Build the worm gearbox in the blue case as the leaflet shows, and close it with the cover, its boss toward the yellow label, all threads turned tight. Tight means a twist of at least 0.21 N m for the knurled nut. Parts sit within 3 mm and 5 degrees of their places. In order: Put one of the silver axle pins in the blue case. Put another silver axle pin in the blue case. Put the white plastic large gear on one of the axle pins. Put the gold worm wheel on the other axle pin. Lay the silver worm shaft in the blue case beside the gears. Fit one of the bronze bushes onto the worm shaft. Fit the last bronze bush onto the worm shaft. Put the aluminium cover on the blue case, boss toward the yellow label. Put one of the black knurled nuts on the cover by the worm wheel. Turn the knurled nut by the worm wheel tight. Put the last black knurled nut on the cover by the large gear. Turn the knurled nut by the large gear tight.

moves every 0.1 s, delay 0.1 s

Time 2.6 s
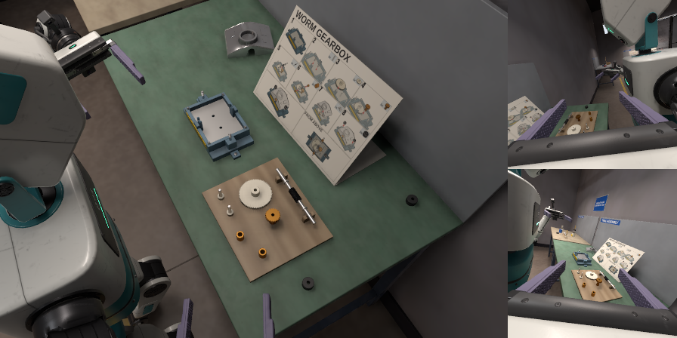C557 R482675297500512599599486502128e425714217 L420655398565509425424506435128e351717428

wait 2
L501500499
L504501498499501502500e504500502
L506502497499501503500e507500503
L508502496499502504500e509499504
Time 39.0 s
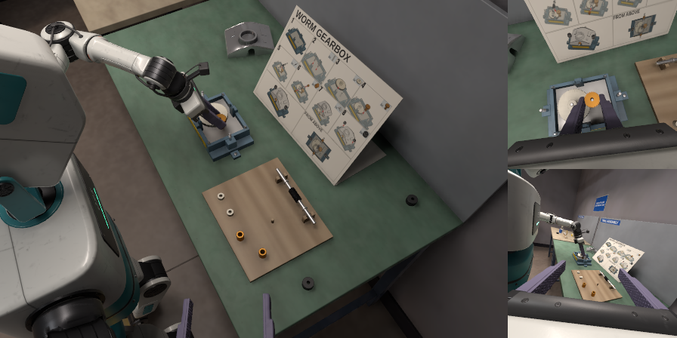C557 R482675297500512599599486502128e425714217 L469721436543588519541500409035e372665456

hold
hold
hold
hold
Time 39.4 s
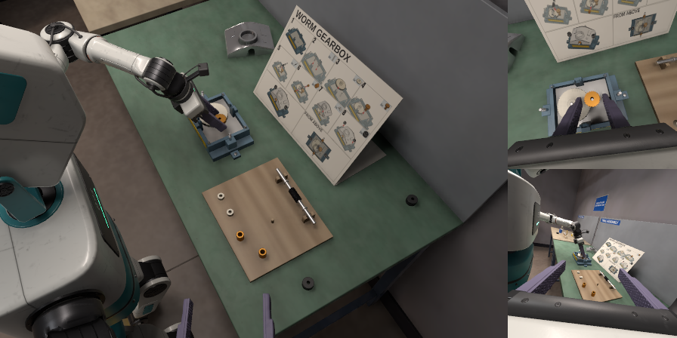C557 R482675297500512599599486502128e425714217 L469721436543588519541500409050e372665456

hold
L501495500e502494500
L501487500
L503476496500502500490
L508468491500507500500
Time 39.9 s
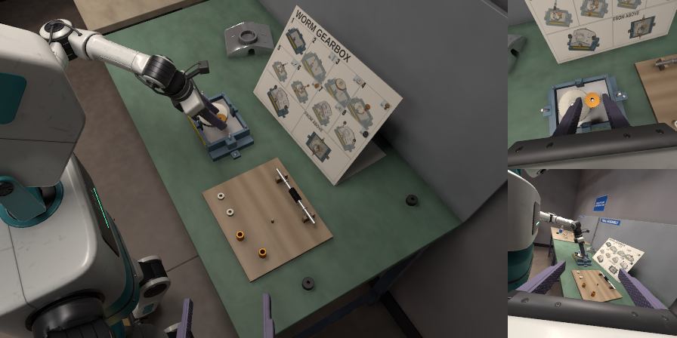C557 R482675297500512599599486502128e425714217 L469718436543588519541500409050e373663456

L514470486500512500500
L519482482500515501500
L521492479500517500500
L522498478500518499500
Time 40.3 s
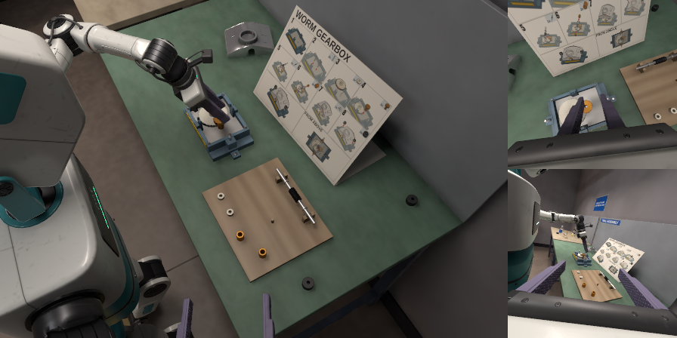C557 R482675297500512599599486502128e425714217 L474707430545588512526500403040e378660456

L521500478500518500500
L521501477500518500500
L521501477500518500500
L521501478500518499500
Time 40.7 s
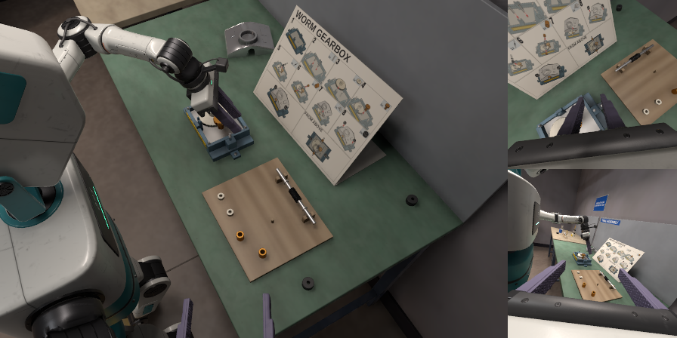C557 R482675297500512599599486502128e425714217 L484707420547589499498500400040e387661455

L521501478500518499500e520499495
L520501478500518500500
L520500478500518500500
L520501478499518500500
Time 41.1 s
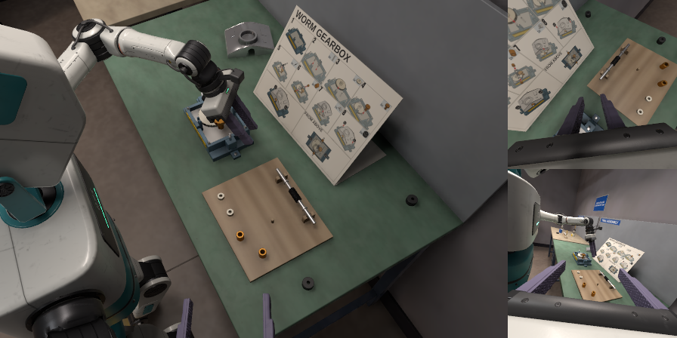C557 R482675297500512599599486502128e425715217 L493707410545589487471501404040e397661452

L519501478499518499500
L519501478500518499500
L520501479500518500500
L520501479500518500500
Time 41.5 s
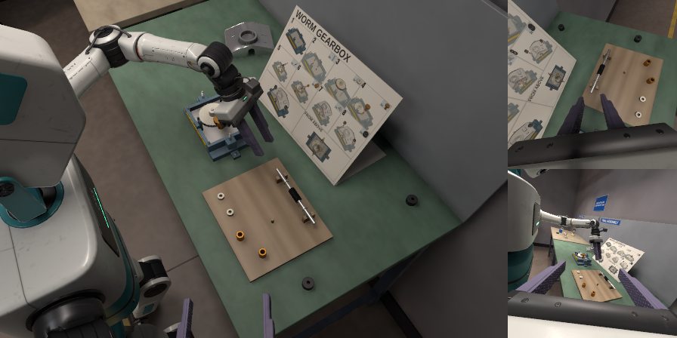C557 R482675297500512599599486502128e425714217 L502707400539588474445500416040e408662447

L519502478500518499500
L519503478500518499500
L518507480500517500500
L517514481500516500500
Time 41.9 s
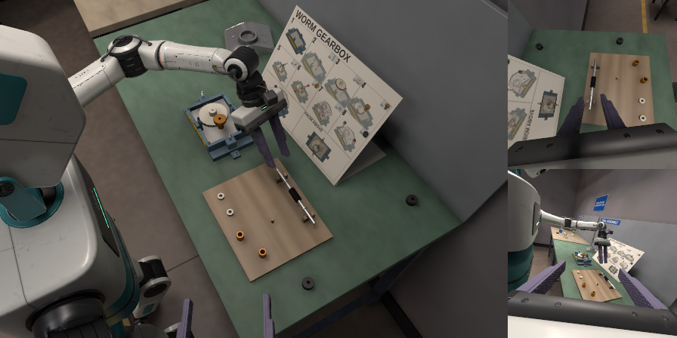C557 R482675297500512599599486502128e425714217 L510708391530588464424500435040e420663439

L513520485500513499500
L509524491500509499500
L505523496
L502520498501501499500
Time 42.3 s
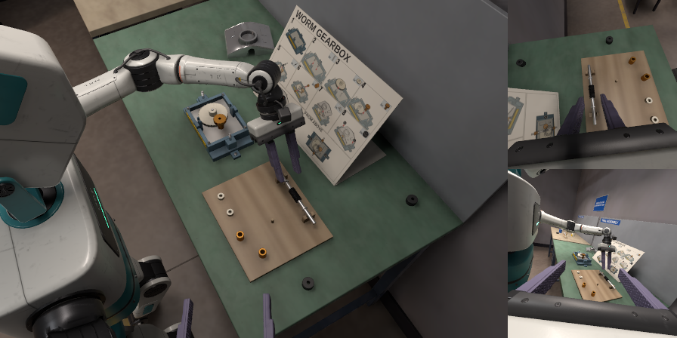C557 R482675297500512599599486502128e425714217 L516716384522588458412499452040e429667430

L501514499
L500507500500500500500
hold
hold
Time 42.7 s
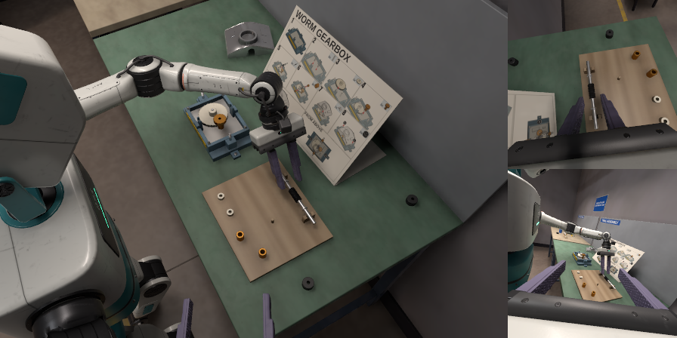C557 R482675297500512599599486502128e425714217 L517723383522588459412500453040e429670430

hold
L500507500
L501514500
L500516500
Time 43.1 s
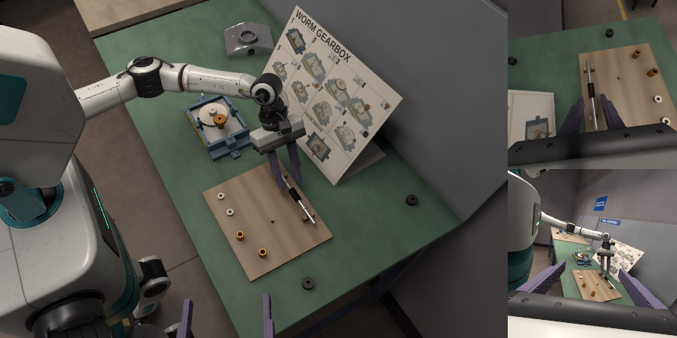C557 R482675297500512599599486502128e425714217 L517725383522588459412500453040e429671430

L500514500
L500508500
L500503500
hold
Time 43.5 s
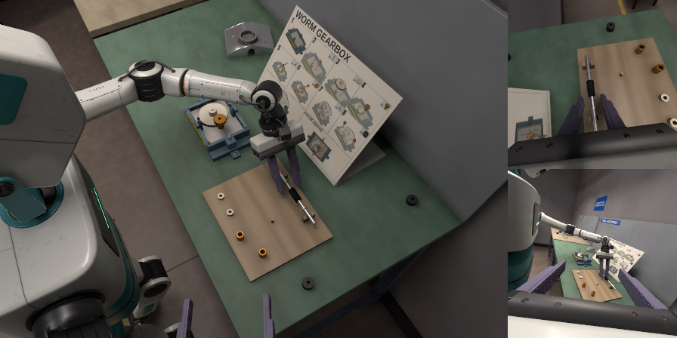C557 R482675297500512599599486502128e425714217 L517730383522588459412500453040e429673429

L500500500500500500460
hold
hold
hold
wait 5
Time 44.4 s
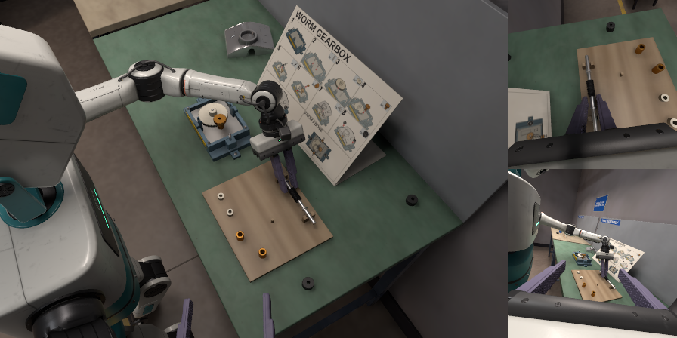C557 R482675297500512599599486502128e425714217 L517730383522588459412500453016e429673429

hold
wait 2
L500491500
L499480501
L497466503500497500500
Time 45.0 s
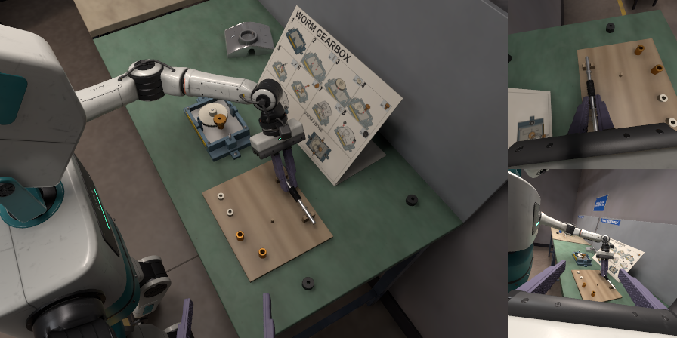C557 R482675297500512599599486502128e425714217 L517727384522588459412500453017e429673429

L493458507500494500500
L486462514500489500500
L480472519499484500500
L477484522499481500500
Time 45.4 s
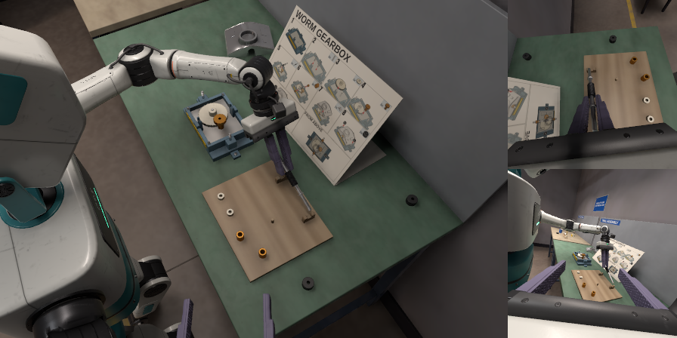C557 R482675297500512599599486502128e425714217 L512712388528589463419501441017e425665435

L477492522499481500500
L477498522499482500500
L478499523500482500500
L477500523500482501500
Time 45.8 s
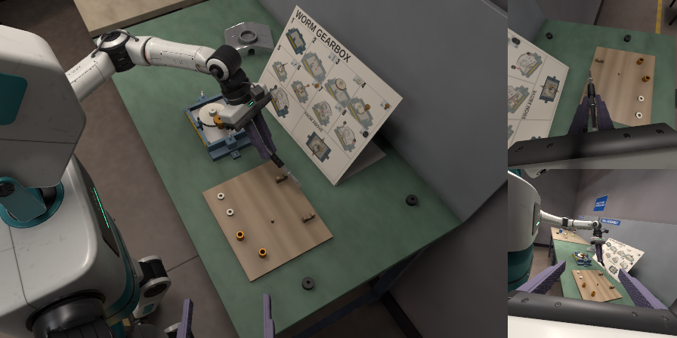C557 R482675297500512599599486502128e425715217 L502709398538588472439501420016e410664446

L477500522499482501500
L477500522499481501500
L476500523500481500500e472493510
L476499523500482500500
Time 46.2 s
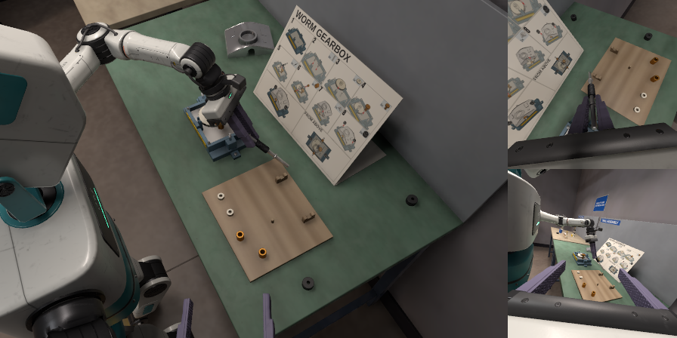C557 R482675297500512599599486502128e425715217 L492709408544588483465500406016e397663452

L476499523500482500500
L476500523500481501500
L476500523500481501500
L475500523500482500500
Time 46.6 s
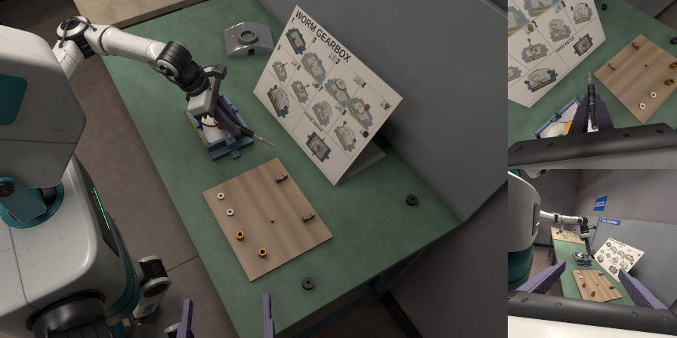C557 R482675297500512599599486502128e425715217 L481708418547588497493500400016e385661455

L475500523500482500500
L475500523500481500500
L476500523500481500500
L475500523500482501500
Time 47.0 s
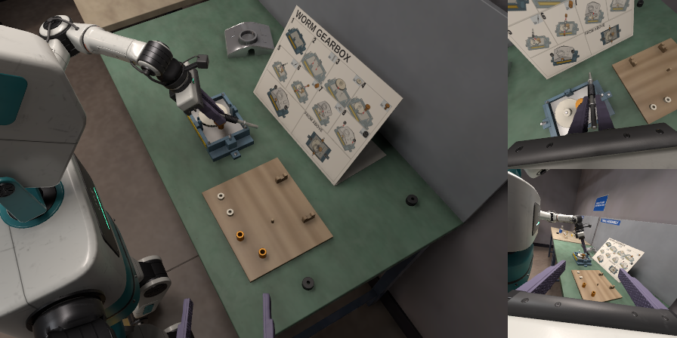C557 R482675297500512599599486502128e425715217 L470709429546588510522500402016e374661456

L476501522500483500500
L481508517500486500500
L486514512500490500500
L492514507500494501500
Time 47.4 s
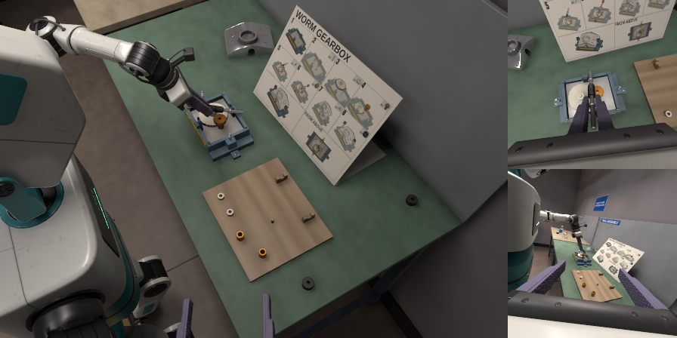C557 R482675297500512599599486502128e425715217 L461711436543588520543499410017e366661456

L495511507
L497507507
hold
hold
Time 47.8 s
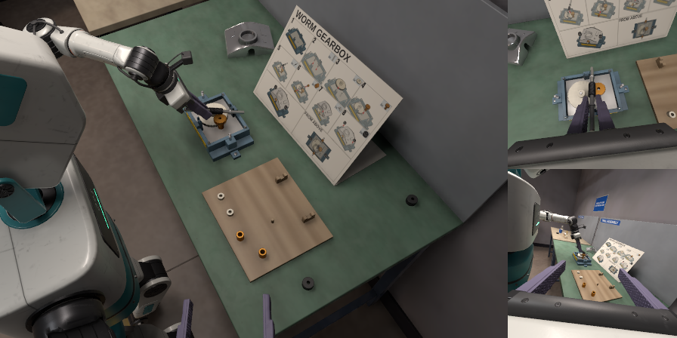C557 R482675297500512599599486502128e425715217 L460714437543588520545498411018e363662456

hold
L498503504502498502500
L499502504502500502500
L499501503501502502500
L500500503501503501500
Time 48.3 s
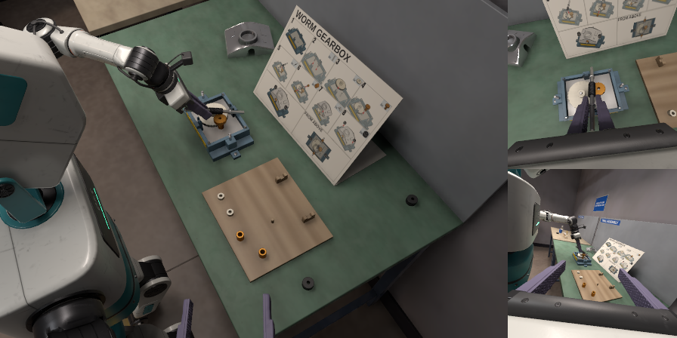C557 R482675297500512599599486502128e425715217 L460714437543588519543499410018e363662456

L500499502501504501500
L500498502501504501500
L501496500501504500500
L501493499501503499500
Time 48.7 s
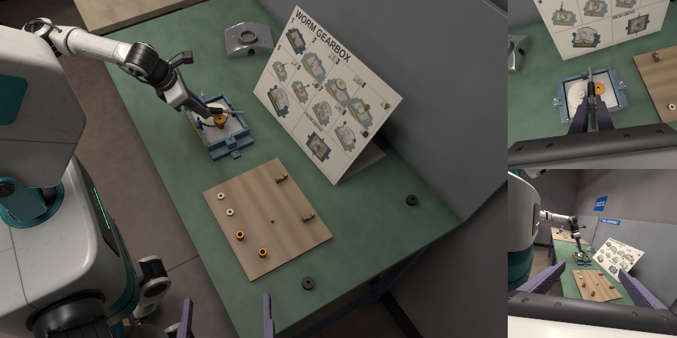C557 R482675297500512599599486502128e425715217 L460713437543589516536499407017e362662456

L501491499
L501490499500501500500
L500489499e501494501
L500489500e500494500
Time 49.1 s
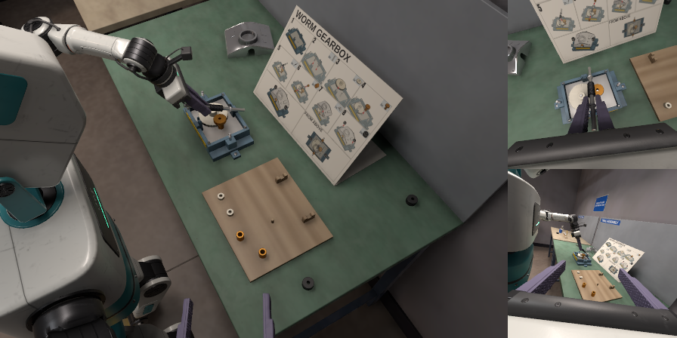C557 R482675297500512599599486502128e425715217 L460709437544588516534500406016e362661456

L500490500e500496499
L500492500
L500495500
hold
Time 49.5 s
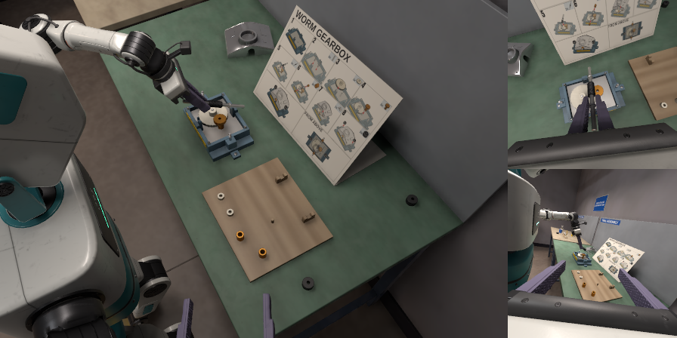C557 R482675297500512599599486502128e425714217 L460706437544588516534500406016e362659456

hold
hold
L500500500500498500500
L499501501500496499500
L498503502501493499500
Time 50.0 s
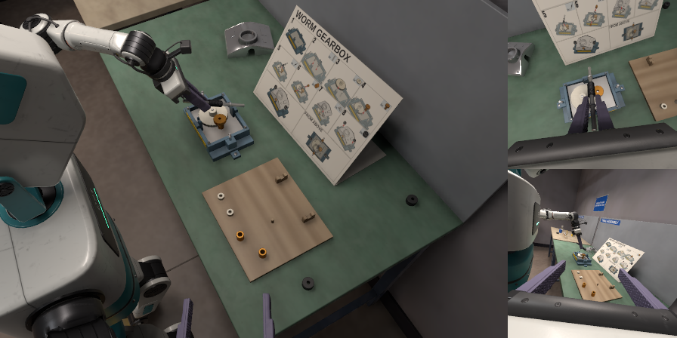C557 R482675297500512599599486502128e425714217 L460706437544588517536500407016e363659456

L497504503500491500500
L498504502500492500500
L499505502500494500500
L500508501
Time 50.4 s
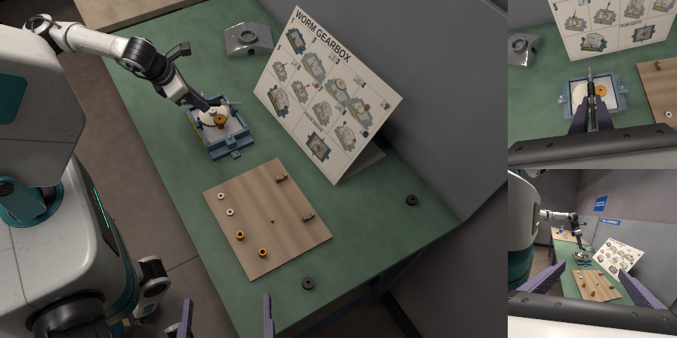C557 R482675297500512599599486502128e425714217 L459708438542588522547500411016e364660456

L500511500
L499512499
L499512500
L500513500
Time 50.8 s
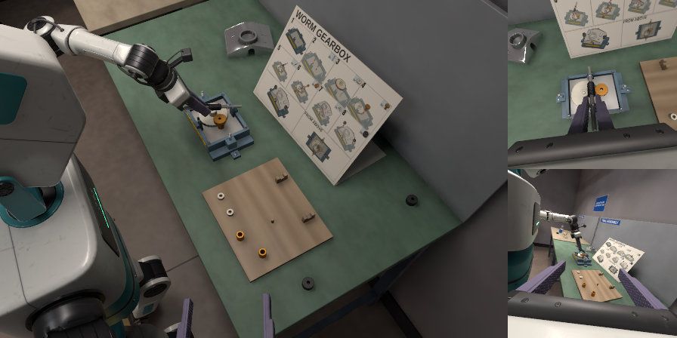C557 R482675297500512599599486502128e425714217 L459712438542588522548500412017e364661456

L500513500
L500510500
L500507500
L500504500
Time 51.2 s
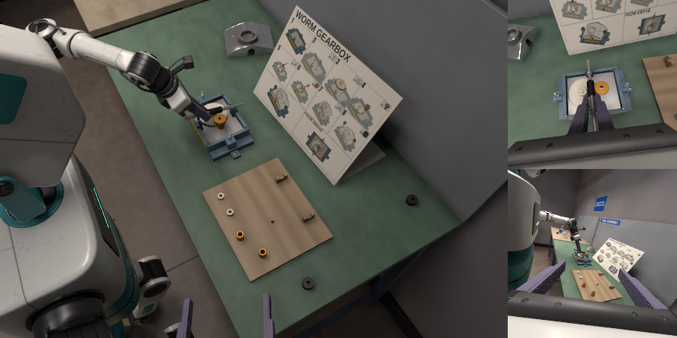C557 R482675297500512599599486502128e425714217 L459718438542588522548500412017e364663456

hold
hold
hold
L500503500
L500505500
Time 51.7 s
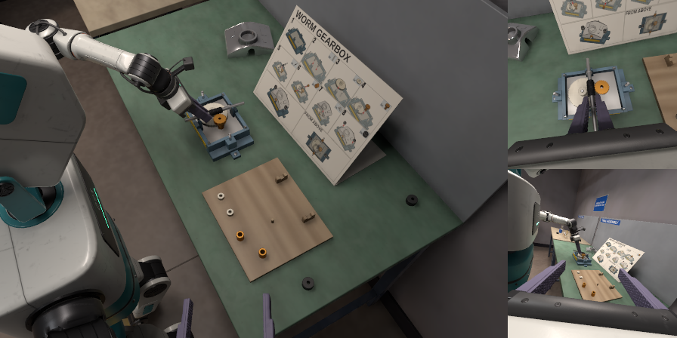C557 R482675297500512599599486502128e425714217 L459718438542588522548500412016e364663456

L500506500500499500500
L500506500
L500504500
hold
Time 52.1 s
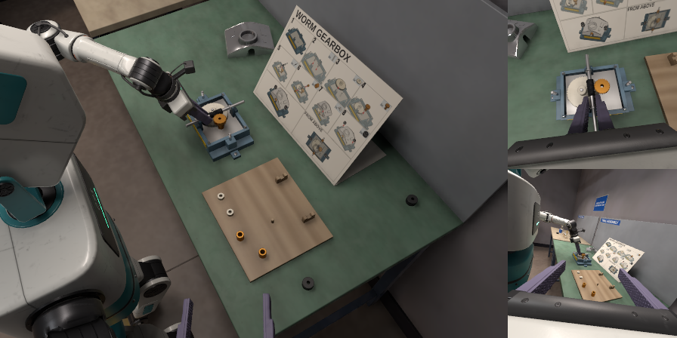C557 R482675297500512599599486502128e425714217 L459721438542588523548500413017e364664456

hold
L499501500500500500510
L499501500500500500504
L499498500
L500492500
L501483500
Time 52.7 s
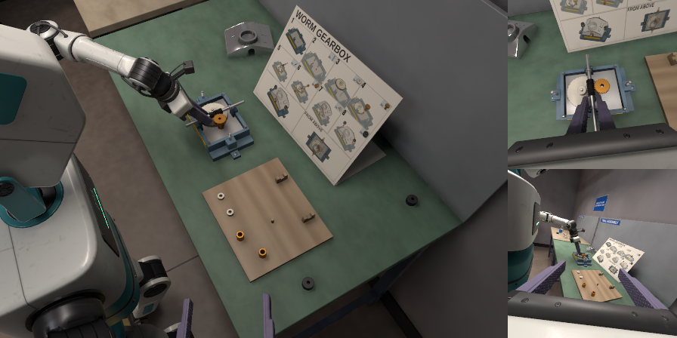C557 R482675297500512599599486502128e425714217 L459721438542588523548500412027e363664456

L501477499
L502475491498499503520
Re500500500 L507474478494498507500e533487501
L511481466492497510500e547485499
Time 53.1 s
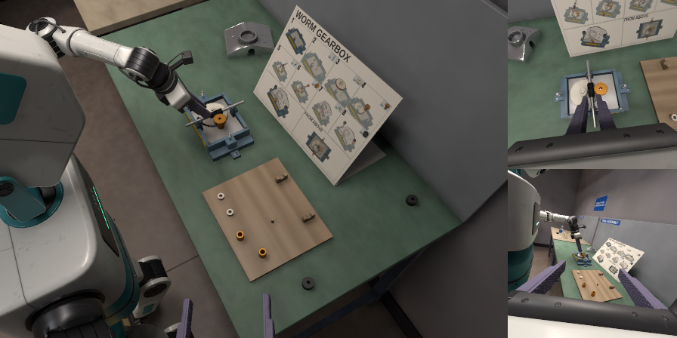C557 R482675297500512599599486502128e425714217 L459712437540589522549499413020e366662456

L512493458491495512500
L512502454490495513500
L513503453489495513500
L513503453489495513500
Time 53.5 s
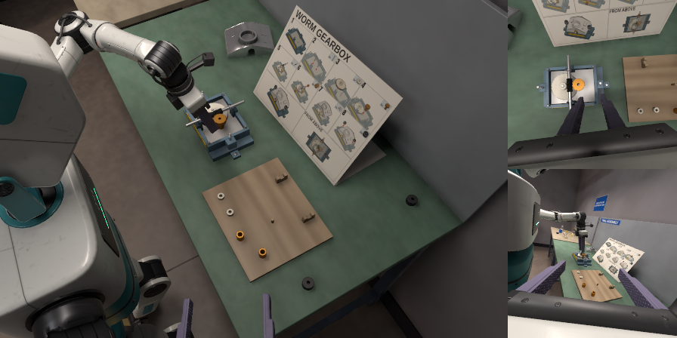C557 R482675297500512599599486502128e425714217 L464707419523597511555497416040e389657454

L513503453489495513500
L513503453489495513500
L513502453489495512500
L513501453489495512500
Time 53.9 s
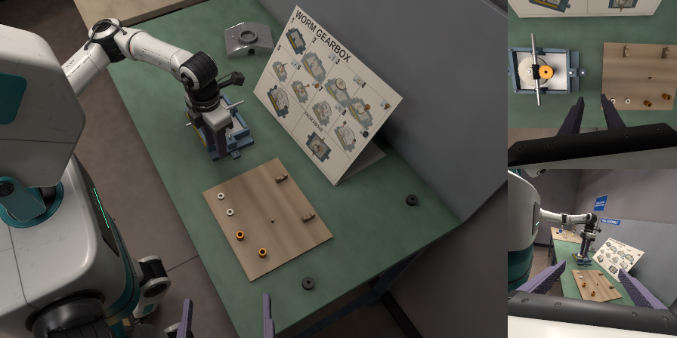C557 R482675297500512599599486502128e425714217 L470709398502600496562495422040e410657446

L513501453489495512500
L513501454489495512500
L513501454489495512500
L514501453489495512500
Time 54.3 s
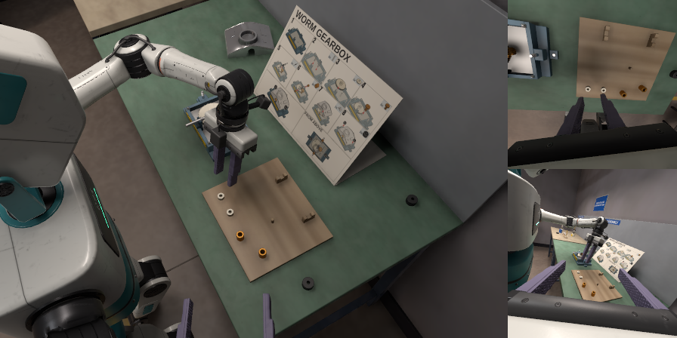C557 R482675297500512599599486502128e425714217 L476709377483596479569496428040e426659433

L514502454489495512500
L512507459490495511500
L510514466492496509500
L507521476495497506500
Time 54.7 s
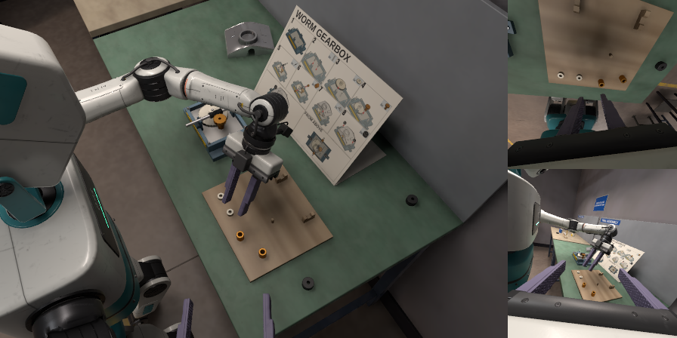C557 R482675297500512599599486502128e425714217 L482710358468587462575499434040e438664418

L505524486497498503500
L503523494498499501500
L501520498
L500513500
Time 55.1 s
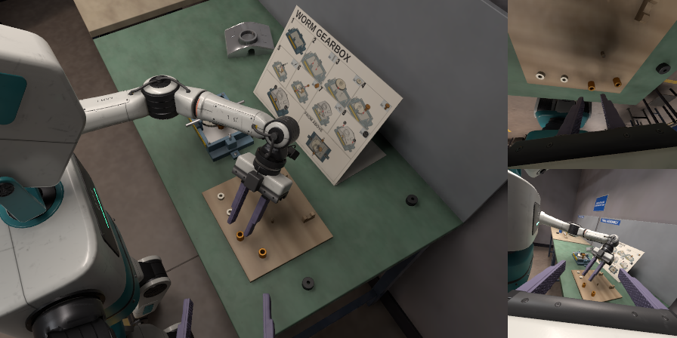C557 R482675297500512599599486502128e425714217 L484720350463582456577500436040e441670411

L500506500
hold
hold
hold
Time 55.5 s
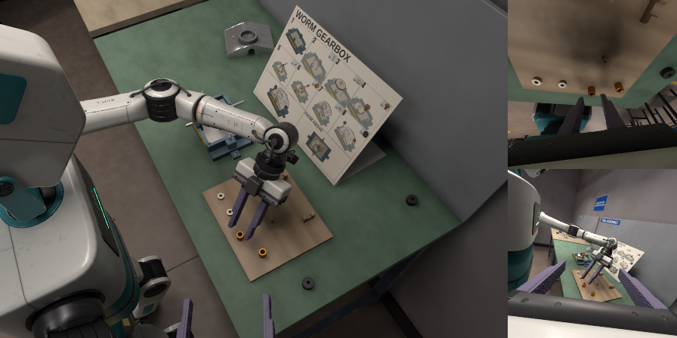C557 R482675297500512599599486502128e425714217 L484724350463582456577500436040e441672411

L500507500
L500514500
L500516500
L500514500
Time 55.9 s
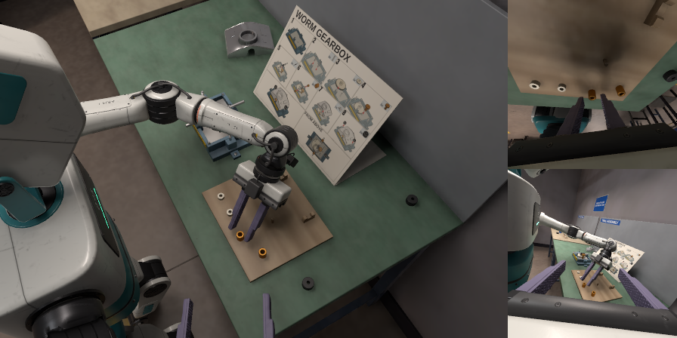C557 R482675297500512599599486502128e425714217 L484728350463582456577500436040e440673411

L500509500
hold
hold
L500499500500500500460
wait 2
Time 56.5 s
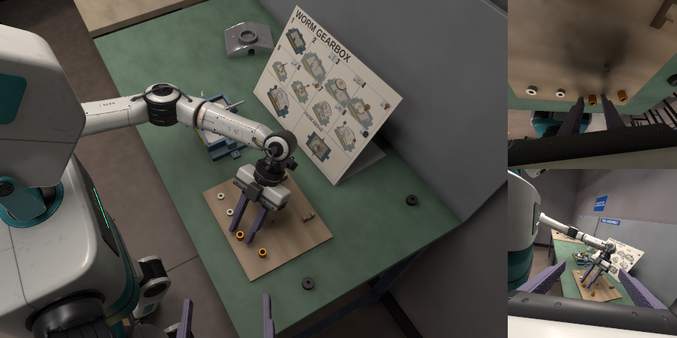C557 R482675297500512599599486502128e425714217 L484731350463582456577500436040e440675411

hold
hold
hold
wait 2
L500492500
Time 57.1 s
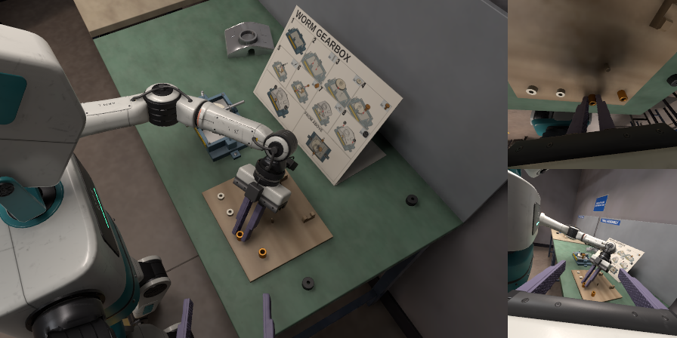C557 R482675297500512599599486502128e425714217 L484731350463582456577500436019e440675411

L500481501
L501470505501500498500
L501463512503501496500
L501465524506502492500
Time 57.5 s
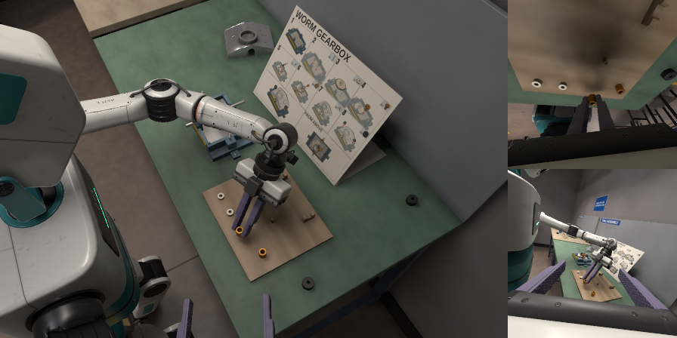C557 R482675297500512599599486502128e425714217 L484723351465583457577499436019e440671413

L501473534509503489500
L501484540511503488500
L502494541511504487500
L503499541511504487500
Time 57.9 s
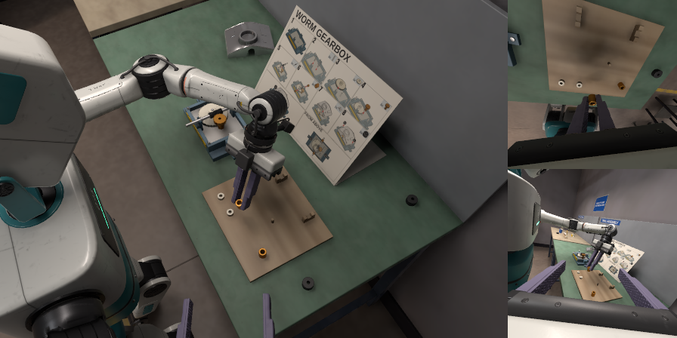C557 R482675297500512599599486502128e425714217 L485711365477592469574496433019e436661422

L503501542511503487500
L502501542511503487500
L503500541512503487500
L503500541512504487500
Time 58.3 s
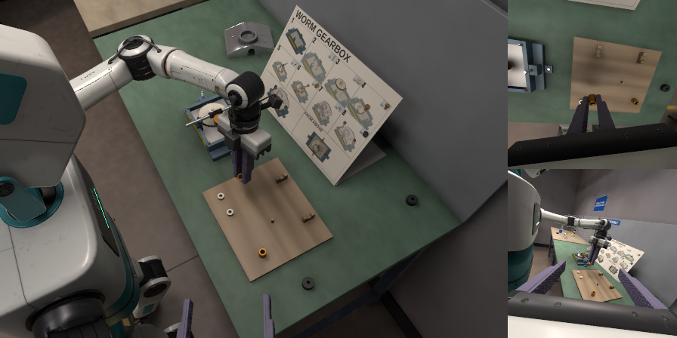C557 R482675297500512599599486502128e425714217 L486711383496599486569493428019e426657433

L503501541511504487500
L503500541511503486500
L503499541511503486500
L502499541511503487500
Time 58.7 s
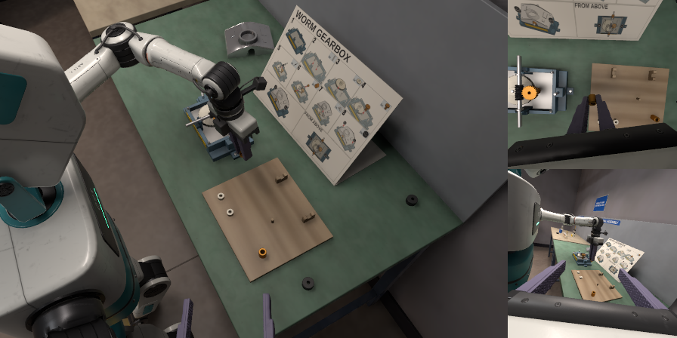C557 R482675297500512599599486502128e425714217 L487711402517599503563492423019e415656442

L503499541511503487500
L503498541512503487500
L502498540512503486500
L503498540511503486500
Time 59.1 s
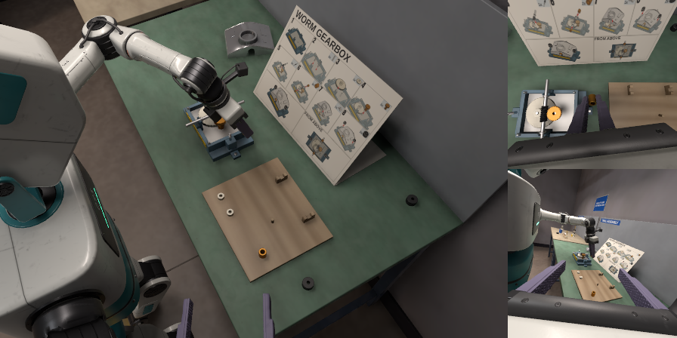C557 R482675297500512599599486502128e425714217 L489711420537591518558493419019e402657450

L503497540511504487500
L502497540511503487500
L502497540511503486500e464505508
L502500540511503486500
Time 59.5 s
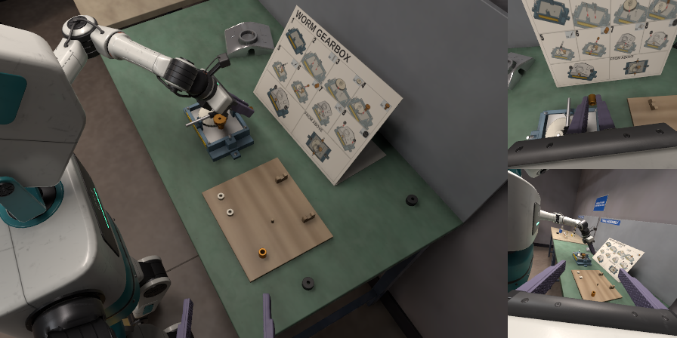C557 R482675297500512599599486502128e425714217 L490709438556577530552496415019e387660455

L502504538511503487500
L501516527508503490500
L501524516505502493500
L500521508
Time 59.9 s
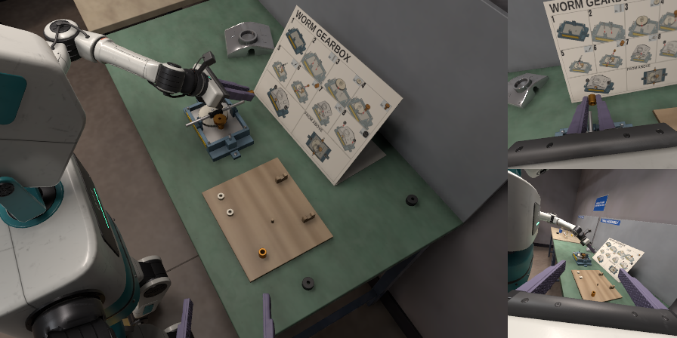C557 R482675297500512599599486502128e425714217 L491712453570560538548499412019e374665456

L500514503
hold
L500502500
hold
